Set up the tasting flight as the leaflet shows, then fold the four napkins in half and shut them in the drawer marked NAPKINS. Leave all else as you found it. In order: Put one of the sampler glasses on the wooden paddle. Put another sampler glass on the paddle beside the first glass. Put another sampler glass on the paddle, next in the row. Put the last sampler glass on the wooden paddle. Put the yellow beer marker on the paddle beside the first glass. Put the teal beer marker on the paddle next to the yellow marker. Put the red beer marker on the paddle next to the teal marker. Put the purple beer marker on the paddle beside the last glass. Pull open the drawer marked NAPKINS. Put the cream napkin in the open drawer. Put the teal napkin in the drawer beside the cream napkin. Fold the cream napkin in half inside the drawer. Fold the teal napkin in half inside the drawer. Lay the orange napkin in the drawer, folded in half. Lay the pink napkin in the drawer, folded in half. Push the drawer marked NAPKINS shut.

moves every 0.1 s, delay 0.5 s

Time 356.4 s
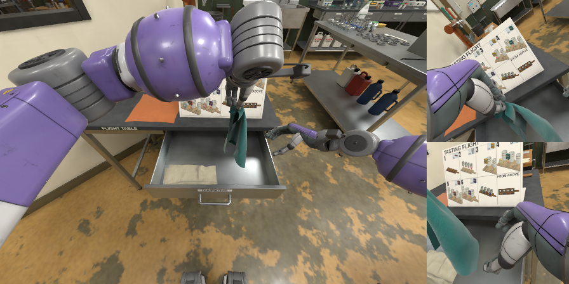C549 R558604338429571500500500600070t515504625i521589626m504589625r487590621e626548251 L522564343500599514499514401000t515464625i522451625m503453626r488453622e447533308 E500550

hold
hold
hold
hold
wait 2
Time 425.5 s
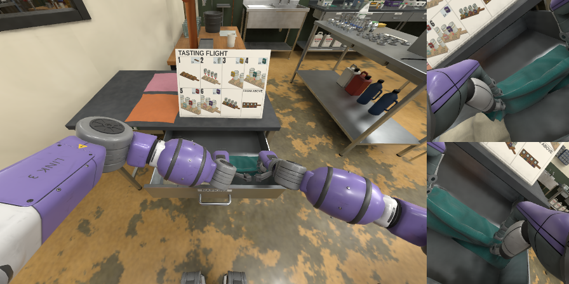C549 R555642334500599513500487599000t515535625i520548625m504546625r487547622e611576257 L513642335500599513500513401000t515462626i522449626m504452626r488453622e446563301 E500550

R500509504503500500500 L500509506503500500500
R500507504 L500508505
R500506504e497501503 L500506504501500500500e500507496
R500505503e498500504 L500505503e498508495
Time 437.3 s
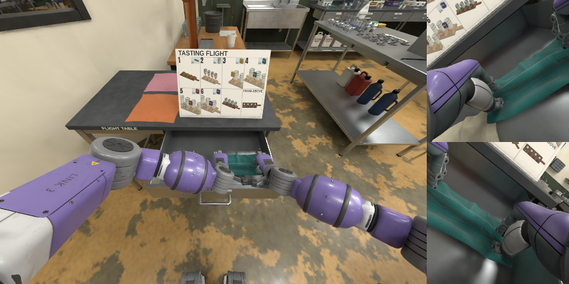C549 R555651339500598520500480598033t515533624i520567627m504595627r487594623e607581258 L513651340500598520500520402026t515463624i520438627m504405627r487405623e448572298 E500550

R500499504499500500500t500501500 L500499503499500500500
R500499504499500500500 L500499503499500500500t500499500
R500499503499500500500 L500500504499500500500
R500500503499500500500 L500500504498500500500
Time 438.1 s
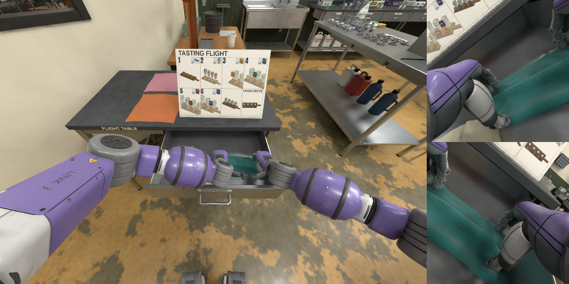C549 R555650342500599516500484599057t515511624i521582625m504583625r488583622e606580261 L513650343500599516500516401056t515489624i521418625m504418625r487417621e448570298 E500550

R500499503 L500500503499500500500
R500500503499500500500 L500500503499500500500
R500500503499500500500 L500499504499500500500
R500499503499500500500 L500499504499500500500
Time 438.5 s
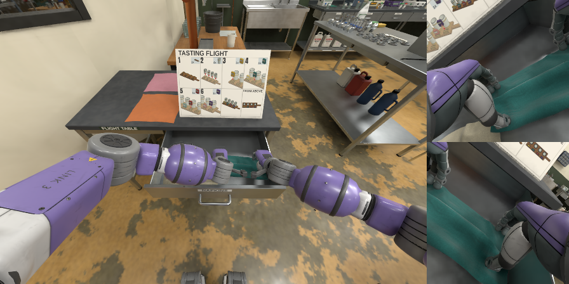C549 R555650343500599514500486599057t515511624i521582625m504583625r488583622e606580262 L513650344500599514500514401056t515489624i521418625m504418625r487417621e448569299 E500550

R500499503499500500500 L500499504499500500500
R500500504499500500500 L500500503499500500500
R500500503499500500500 L500500503499500500500
R500500502
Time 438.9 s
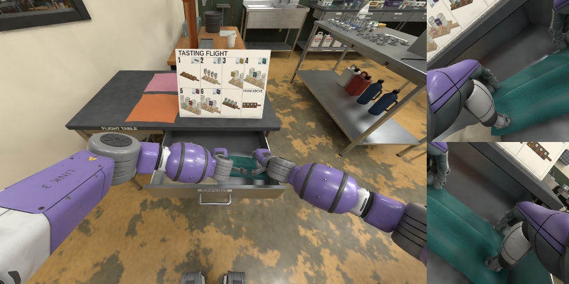C549 R555650344500599512500488599057t515511624i521582625m504583625r488583622e605579263 L513650345500599512500512401056t515489624i521418625m504418625r487417621e448569299 E500550

hold
hold
hold
R500499501499500500500t500506500i500495500m500495500r500494500 L500499501t500495500i500506500m500505500r500506500
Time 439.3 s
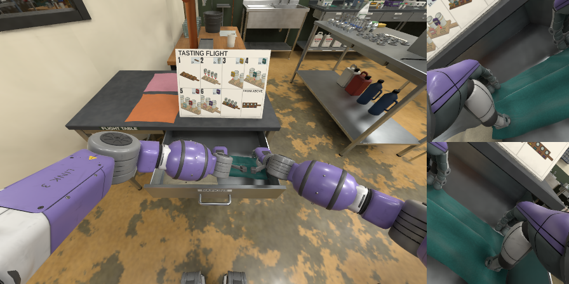C549 R555650346500599511500489599057t515511624i521582625m504583625r488583622e605579265 L513650347500599511500511401056t515489624i521418625m504418625r487417621e449569299 E500550

R499498501t500512500i500489500m500489500r500489500 L500498502499500500500t500489500i500511500m500511500r500511500
R498497502t500512500i500488500m500488500r500488500 L499497504t500488500i500512500m500512500r500512500
R498497503499500500500t500511500i500488500m500488500r500488500 L499496504499500500500t500489500i500512500m500512500r500512500
R498497504t500509500i500488500m500489500r500488500 L499496505498500500500t500490500i500512500m500512500r500512500e500494504
R498497504498500500500t500509500i500494500m500495500r500495500 L499498505t500490500i500506500m500505500r500505500e501494504
R497499505497500500500t500505500i500494500m500495500r500495500 L499500506498500500500t500496500i500505500m500505500r500505500
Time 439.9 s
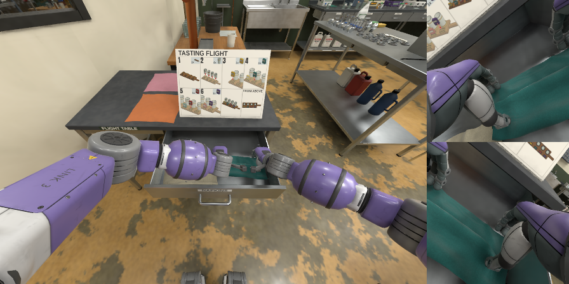C549 R555650346500599510500490599055t515512624i521582626m504582625r488582622e605579265 L513650347500599511500511401054t515488624i521419626m504419625r487418621e449568299 E500550

R497499506497500500500t500503500m500497500 L499499507497500499500t500496500
R497501506497500500500t500499500i500498500m501500500r500497500 L498500507497500500500t500498499i500504499
R498501506497500500500t500504499i500496499m500499500r500494500 L498501507497500500500t500498500i500501500
R498501506497500500500t500501500i500500499m500499500r499500500 L499501507498500500500
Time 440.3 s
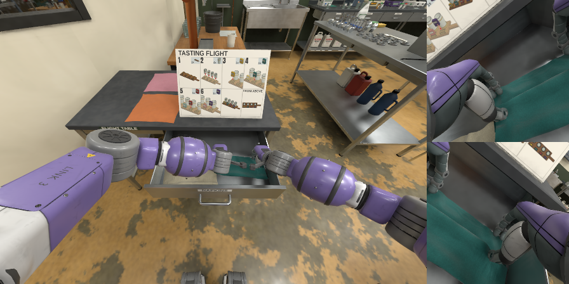C549 R554648347500600509500491600023t515527624i521564626m504565625r488564622e604578267 L513648349500600508500508400021t515473625i521436626m504436625r487435622e449566301 E500550

R498501506497500500500t500502500i500498500m500499500r500497500 L499501507498500500500
R497500506497500500500t500505499i500496499m500498499r500497500 L499501507497500500500
R497501506t501509498i499494499m500498499 L499501507497500500500
R498503504498500500500t500500501i500502500m500499500r500504500 L499502506498500500500
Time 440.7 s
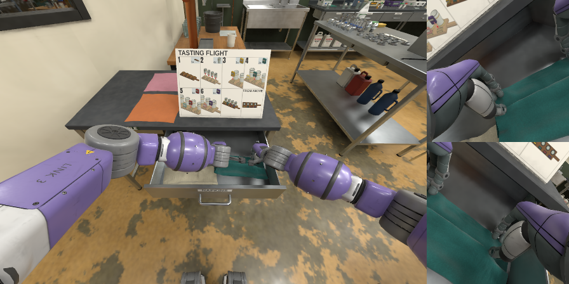C549 R553648349500600505500495600016t515531624i521561626m504562625r488561622e602578269 L512648351500600505500505400014t515468625i521440626m504439625r487438622e449565301 E500550

R500505502i500505501 L499504504499500500500
R500506500t499495501m500501501 L499505502499500500500
R500507499 L500506501
R500506500 L500507500
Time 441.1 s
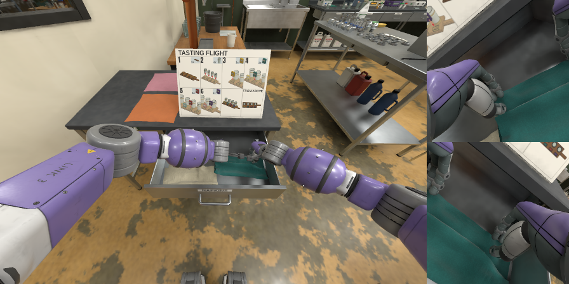C549 R551648352500600500500500600009t515535624i521557625m504561625r488557622e599578273 L512648354500600501500501400013t515467625i521440626m504439625r487438622e451565301 E500550

R500505500 L500507499
R500504500e499499502 L500505500
R500503500 L501503500
L500502500
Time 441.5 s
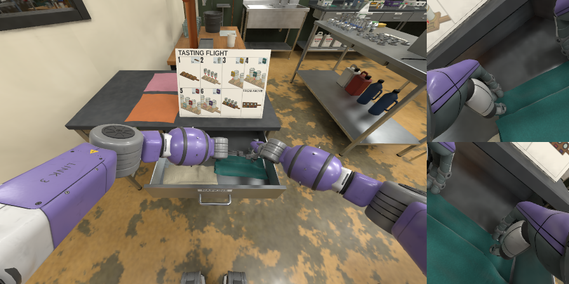C549 R551650352500600499500501600012t515534624i521560625m504561625r488561622e598579273 L511650356500600499500499400013t515467625i521440626m504439625r487438622e452566301 E500550

R500502500 L500502500
hold
Li500499500
hold
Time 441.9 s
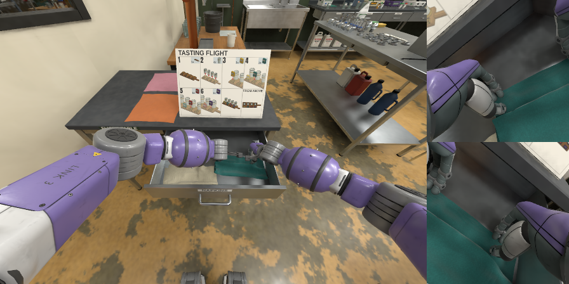C549 R551652352500600499500501600013t515533624i521561625m504561625r488562622e598579274 L511652356500600499500499400013t515467625i521440626m504439625r487438622e453567300 E500550

Ri500501500
Rt500497500i500505500m500504500r500503500 L499501500499500500500t500502500i500497500m500497500r500498500
R501501500497500500500t500491500i500511500m499511500r500508500 L499501500497500500500t500507500i500490500m500491500r500492500
R501501501495500500500t500486500i500519500m499518500r500510499 L500501500495500500500t500513500i500483499m500483500r500487500
Rt500481500i500525499m500523499r500514500 Lt500517499i499476498m500478499r500488500
R500501501t500482500i500528498m500527498r500517500 Lt500518499i499472497m500473498r500484500
Rt500482500i500529496m501529497r500516501 L499501500t500518500i499471497m500471497r500482500
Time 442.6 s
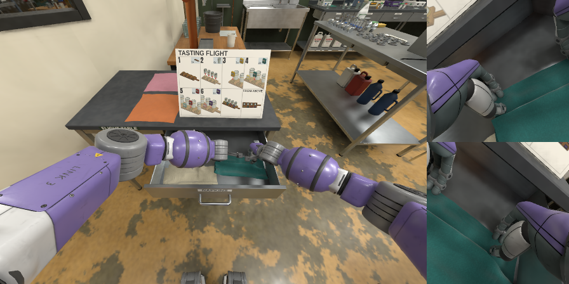C549 R551653352500600499500501600013t515533624i521561625m504561625r488562622e598579274 L512653356500600499500499400013t515468625i521439625m504439625r487438622e453567300 E500550

R500501501500500500500t500482500i499528495m501529496r500518500 L499501500501500500500t500518500i500478498m500471496r500480500
R500501501501500500500t501485500i500512500m501527495r500516499 Lt500517501i501489502m500472496r500484499
Rt500485499m500522496r500515499 Lt500517499i501499503m500486500r500483500
Ri501495503m500500503 Lm500502504
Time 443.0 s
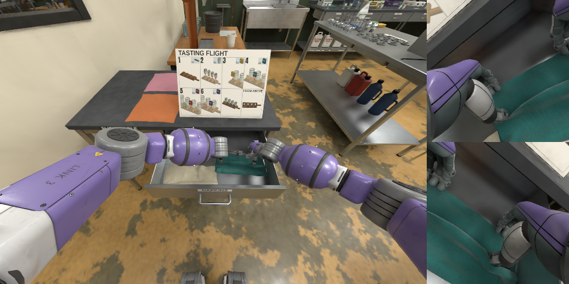C549 R551652353500600495500505600049t515517624i521581624m504581624r488575622e597578275 L512653356500600495500495400046t515482624i521420624m504421624r487425622e454567301 E500550

R500500501t500494499m499488506r500507500 L500500499501500500500i500501501m500510505
R500500501501500500500m500485506r500504500 L500500499
Ri500499501r500503500 Li500496499m500505502
R500501500m500495502 Li500498499m500504501
